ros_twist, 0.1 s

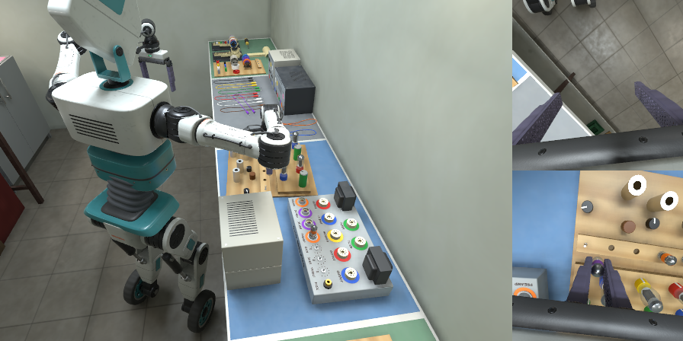R 292 -437 106, 1 1 -100, 91 40 1, 19. L 480 177 282, 0 0 -100, 0 100 0, 128. Base. Camera -626 -763 916, 71 29 -64, 38 -93 -1

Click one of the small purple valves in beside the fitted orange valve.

right_twist: {linear: {x: -0.139, y: -0.161, z: 0.060}, angular: {x: -0.04, y: 0.00, z: 0.07}}
right_gripper: {position: 0.000}
left_twist: {linear: {x: 0.000, y: 0.000, z: 0.000}, angular: {x: 0.00, y: 0.00, z: 0.00}}
left_gripper: {position: 0.128}
cmd_vel: {linear: {x: 0.000, y: 0.000}, angular: {z: 0.00}}
